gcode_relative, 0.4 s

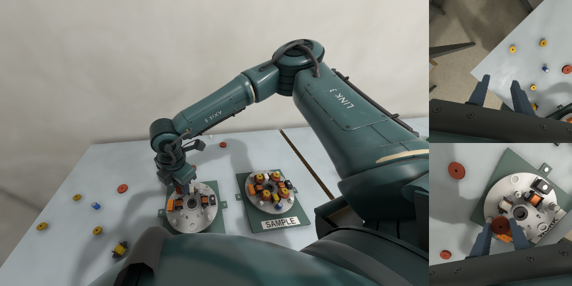R 366 -14 892, 0 0 -100, -85 -53 0, 33. L 381 429 980, 0 0 -100, 36 -93 0, 40. Base. Camera 107 -29 1298, 69 -26 -68, -35 -94 0

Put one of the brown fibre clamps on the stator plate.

T1 G91 G1 X-1.1 Y0.9 Z-3.1 A0.0 B0.0 C0.0 S27.3
